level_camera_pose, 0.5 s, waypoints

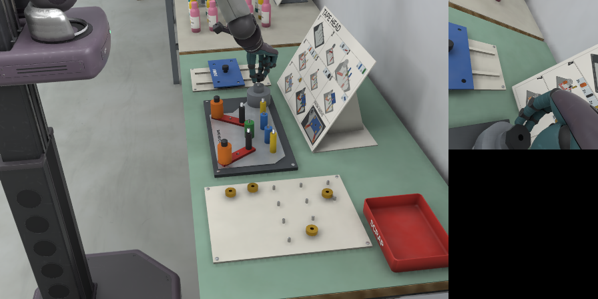R 81 740 1449, 0 100 0, 56 0 83, 30, tips 15 23 124, 24 68 125, 6 68 125, -10 43 56, -22 42 51. Base. Camera 845, -2 57 82, 100 3 0
R520685612500600500556500583030t500500500i500500500m500500500r500500500l500500500 B500500500

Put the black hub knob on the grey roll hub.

R520688612499600500565501576015t501513497i499494499m500495498
